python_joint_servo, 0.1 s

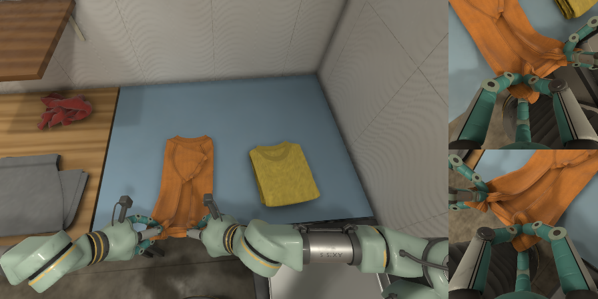R joints 106 52 -98 137 -118 61 -15, 422 -92 109, 34 53 -78, 11 -85 -52, 2, tips 0 -9 143, 8 2 142, -8 4 143. L joints 88 38 -75 133 -131 84 -17, 432 21 111, 34 -52 -78, -10 -85 52, 3, tips 0 8 145, 8 -4 146, -10 -6 146. Torso joints 199. Base. Camera 281 -144 729, 52 -4 -86, -9 -100 0
right.servo_j([1.852, 0.915, -1.713, 2.395, -2.052, 1.067, -0.265])
right.gripper.move(0.002)
right.move_thumb(0.000, -0.009, 0.143)
right.move_index(0.008, 0.002, 0.142)
right.move_middle(-0.008, 0.004, 0.143)
left.servo_j([1.533, 0.662, -1.312, 2.328, -2.286, 1.470, -0.294])
left.gripper.move(0.003)
left.move_thumb(0.000, 0.008, 0.145)
left.move_index(0.008, -0.004, 0.146)
left.move_middle(-0.010, -0.006, 0.146)
torso.move(0.199)
base.move(0.000, 0.000, 0.000)

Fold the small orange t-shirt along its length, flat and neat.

right.servo_j([1.911, 0.894, -1.670, 2.327, -1.876, 1.134, -0.290])
right.gripper.move(0.022)
right.move_thumb(0.000, 0.012, 0.129)
right.move_index(-0.019, -0.011, 0.119)
right.move_middle(0.019, -0.011, 0.118)
left.servo_j([1.585, 0.644, -1.264, 2.267, -2.164, 1.528, -0.275])
left.gripper.move(0.033)
left.move_thumb(0.000, -0.019, 0.126)
left.move_index(-0.025, 0.015, 0.114)
left.move_middle(0.023, 0.013, 0.116)
